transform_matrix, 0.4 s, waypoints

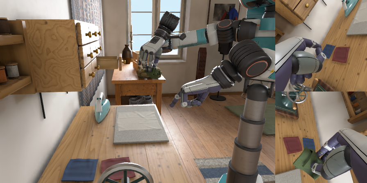R 495 -368 414, -2 -21 -98, 100 1 -3, 14, tips 19 31 124, 22 60 122, 4 59 124, -12 58 119, -27 76 107. L 651 -100 328, 9 -13 -99, -17 97 -14, 0, tips 33 -78 94, 29 -110 116, 5 -29 74, -8 -26 69, -19 -28 64. Camera 1149 123 570, -72 -62 -31, -65 76 0
right matrix: -0.016 1.000 -0.023 0.495 0.979 0.011 -0.206 -0.368 -0.205 -0.026 -0.978 0.414; gripper: 0.014; thumb: 0.019 0.031 0.124; index: 0.022 0.060 0.122; middle: 0.004 0.059 0.124; ring: -0.012 0.058 0.119; little: -0.027 0.076 0.107
left matrix: -0.981 -0.172 0.090 0.651 -0.183 0.975 -0.128 -0.100 -0.066 -0.142 -0.988 0.328; gripper: 0.000; thumb: 0.033 -0.078 0.094; index: 0.029 -0.110 0.116; middle: 0.005 -0.029 0.074; ring: -0.008 -0.026 0.069; little: -0.019 -0.028 0.064

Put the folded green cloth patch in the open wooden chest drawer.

right matrix: -0.278 0.961 -0.003 0.447 0.925 0.267 -0.270 -0.444 -0.259 -0.078 -0.963 0.460; gripper: 0.001; thumb: 0.018 0.036 0.122; index: 0.022 0.057 0.122; middle: 0.004 0.058 0.123
left matrix: -0.981 -0.172 0.091 0.651 -0.183 0.975 -0.128 -0.100 -0.067 -0.142 -0.988 0.328; thumb: 0.033 -0.078 0.095; index: 0.029 -0.109 0.116; ring: -0.009 -0.026 0.069; little: -0.019 -0.029 0.065
